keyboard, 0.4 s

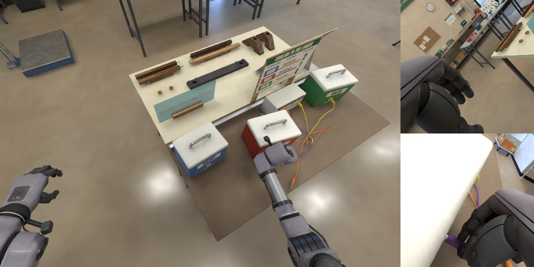R 382 819 342, -4 99 12, 95 0 31, 2, tips 14 38 123, 21 56 125, 5 54 124, -11 40 62, -27 38 56. L -466 584 150, -18 92 34, 7 36 -93, 40, tips 15 -19 124, 23 -75 126, 5 -74 125, -13 -75 122, -34 -75 110. Base. Head -15 60. Camera 1659, 0 87 50, 100 0 0

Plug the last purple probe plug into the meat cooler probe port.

R> a11 r5 w19 x2 thumb -4 -19 14 index 1 9 5 middle 0 8 6 ring 0 1 -2 little 0 1 -2 L> d3 f3 s5 B 0 0 -0.1
